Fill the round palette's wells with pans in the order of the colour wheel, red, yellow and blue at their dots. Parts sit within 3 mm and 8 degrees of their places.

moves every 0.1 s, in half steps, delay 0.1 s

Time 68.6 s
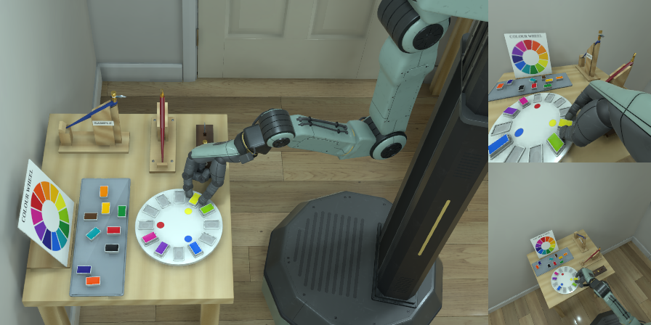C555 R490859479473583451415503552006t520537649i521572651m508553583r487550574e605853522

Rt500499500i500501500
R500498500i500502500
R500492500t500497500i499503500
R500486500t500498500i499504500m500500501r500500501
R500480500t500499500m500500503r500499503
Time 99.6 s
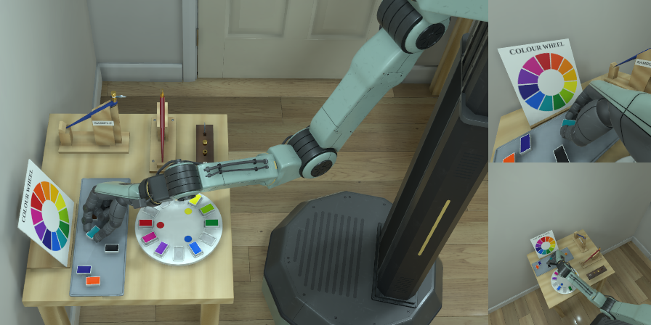C555 R433861453455576453428500569005t520539649i521573650m508552585r487548576e557842499

R506474500500490500500
R512478501501482498500
R520478503501474496500
R529480502503466497500
R537488500503464497500
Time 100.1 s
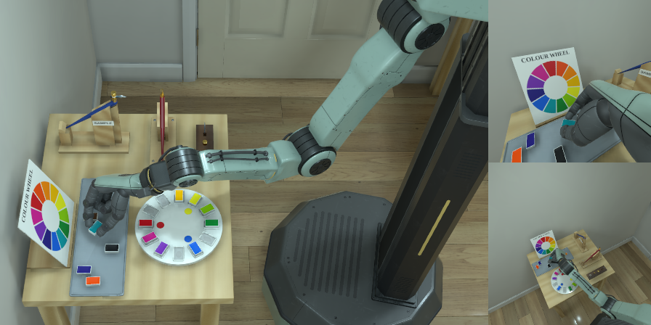C555 R436854453462577448420501560005t520539649i521573650m508553583r487549574e557842501

R541494501501464496500
R543500502501464496500
R544500500502464499500
R544500500503464497500
R544498498501464496500
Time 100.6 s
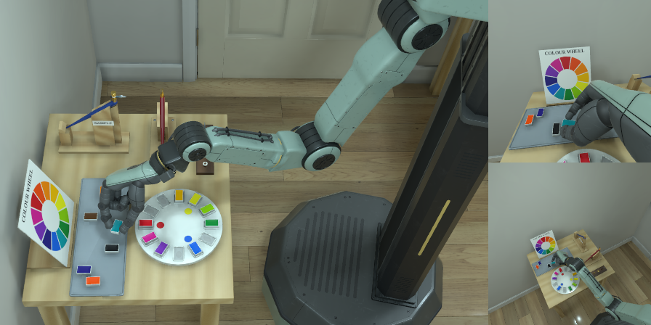C555 R448852453483579441404501529005t520539649i521573650m508553583r487549574e562845507

R544498500501464496500
R546500500503464497500
R544500498503464497500
R544500498502464494500
R544500498502464494500
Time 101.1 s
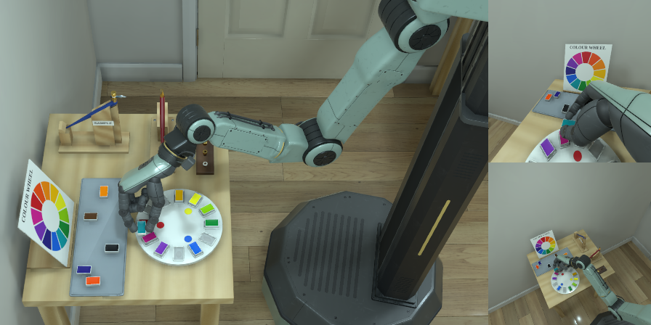C555 R462852452505581442400503495005t520539649i521573650m508553583r487549574e563846510

R542500497503464497500
R542500497503464497500
R544500498504464495500
R544502498504464495500
R544500498502464494500t502504499
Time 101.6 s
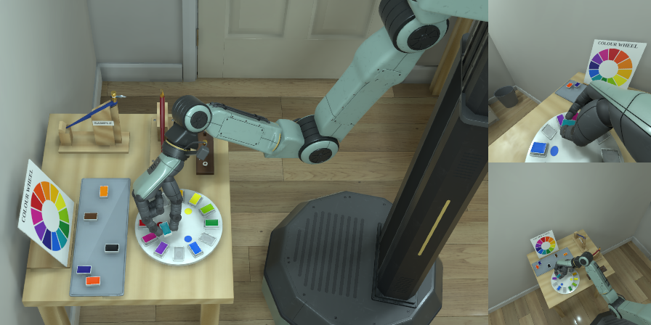C555 R474852452525582448406507465005t520539649i521573650m508553583r487549574e561845511

R545500496502464494500
R545500496503464497500
R545504496503464497500
R543506495504466495500
R536508496504466495500
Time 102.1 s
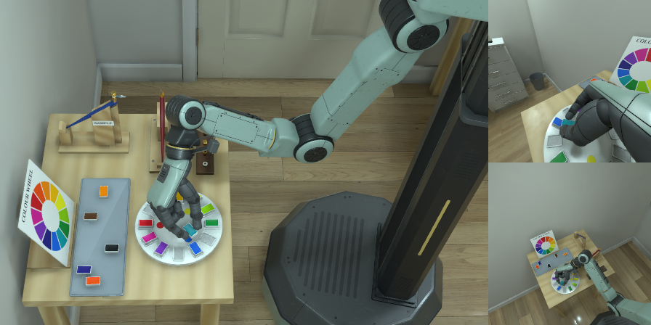C555 R487852451543582462424510436005t521539649i521573650m508553583r487549574e558844511

R531512494503466497500
R522512496503472497500
R513508497501480496500
R506502500
R502500501500498500500
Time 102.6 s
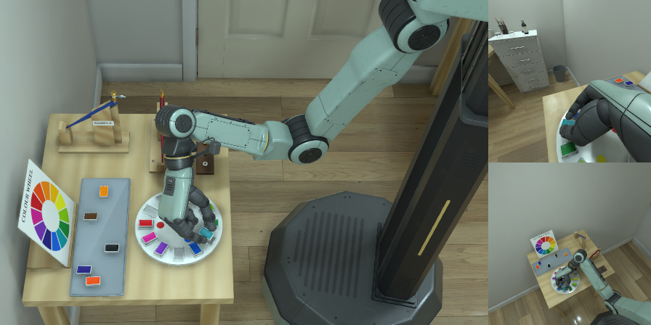C555 R497855451555581480448515416005t521539649i521573650m508553583r487549574e554842509

hold
hold
hold
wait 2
R500510500500498500500
R501518502501494498500
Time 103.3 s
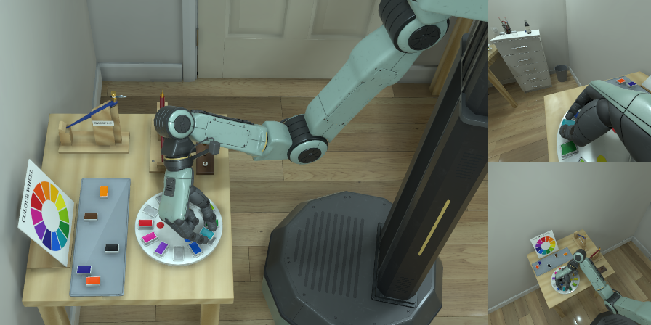C555 R497856451555581481449515415005t521539649i521573650m508553583r487549574e554842509

R501516502
R498510499
R499506498499500502500
R501502498497500503500
R501500502488500507500t499504499
